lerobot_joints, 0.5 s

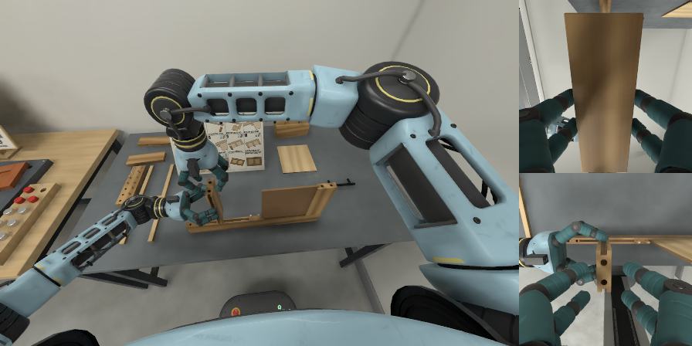R joints 105 -1 -93 84 -75 88 -7, 398 97 309, 1 0 -100, 1 -100 0, 36, tips 19 -26 131, 19 26 131, -19 26 131, -19 -26 131. L joints 16 54 -42 95 -30 62 -17, 403 105 196, 0 -100 -1, 100 0 0, 51, tips 19 32 130, 19 -35 131, -19 -35 131, -19 33 131. Torso joints 773. Base. Camera 129 -6 667, 62 -7 -78, -10 -99 0
{"right_j1.pos": 105.1, "right_j2.pos": -0.6, "right_j3.pos": -93.0, "right_j4.pos": 83.9, "right_j5.pos": -75.1, "right_j6.pos": 88.4, "right_j7.pos": -6.5, "right_grip.pos": 32, "right_thumb_x.pos": 18.6, "right_thumb_y.pos": -25.7, "right_thumb_z.pos": 131.2, "right_index_x.pos": 18.6, "right_index_y.pos": 26.4, "right_index_z.pos": 131.4, "right_middle_x.pos": -18.6, "right_middle_y.pos": 26.2, "right_middle_z.pos": 131.4, "right_ring_x.pos": -18.6, "right_ring_y.pos": -25.8, "right_ring_z.pos": 131.4, "left_j1.pos": 15.7, "left_j2.pos": 53.8, "left_j3.pos": -42.2, "left_j4.pos": 95.5, "left_j5.pos": -30.3, "left_j6.pos": 61.7, "left_j7.pos": -17.5, "left_grip.pos": 46, "left_thumb_x.pos": 18.7, "left_thumb_y.pos": 32.2, "left_thumb_z.pos": 130.3, "left_index_x.pos": 18.6, "left_index_y.pos": -35.2, "left_index_z.pos": 130.9, "left_middle_x.pos": -18.6, "left_middle_y.pos": -35.0, "left_middle_z.pos": 130.9, "left_ring_x.pos": -18.6, "left_ring_y.pos": 32.6, "left_ring_z.pos": 130.6, "t1.pos": 772.9, "forward.pos": 0.0, "left.pos": 0.0, "turn_left.pos": 0.0}

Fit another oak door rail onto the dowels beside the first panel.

{"right_j1.pos": 101.9, "right_j2.pos": -0.6, "right_j3.pos": -95.5, "right_j4.pos": 84.0, "right_j5.pos": -77.4, "right_j6.pos": 85.1, "right_j7.pos": -7.0, "right_grip.pos": 32, "right_thumb_x.pos": 18.6, "right_thumb_y.pos": -25.7, "right_thumb_z.pos": 131.2, "right_index_x.pos": 18.6, "right_index_y.pos": 26.5, "right_index_z.pos": 131.4, "right_middle_x.pos": -18.6, "right_middle_y.pos": 25.6, "right_middle_z.pos": 131.3, "right_ring_x.pos": -18.6, "right_ring_y.pos": -25.6, "right_ring_z.pos": 131.3, "left_j1.pos": 15.7, "left_j2.pos": 53.8, "left_j3.pos": -42.2, "left_j4.pos": 95.5, "left_j5.pos": -30.3, "left_j6.pos": 61.7, "left_j7.pos": -17.5, "left_grip.pos": 33, "left_thumb_x.pos": 18.6, "left_thumb_y.pos": 5.1, "left_thumb_z.pos": 122.3, "left_index_x.pos": 18.6, "left_index_y.pos": 9.8, "left_index_z.pos": 112.0, "left_middle_x.pos": -18.6, "left_middle_y.pos": 10.2, "left_middle_z.pos": 112.0, "left_ring_x.pos": -18.6, "left_ring_y.pos": -10.4, "left_ring_z.pos": 112.0, "t1.pos": 773.0, "forward.pos": 0.2, "left.pos": 0.0, "turn_left.pos": 0.0}
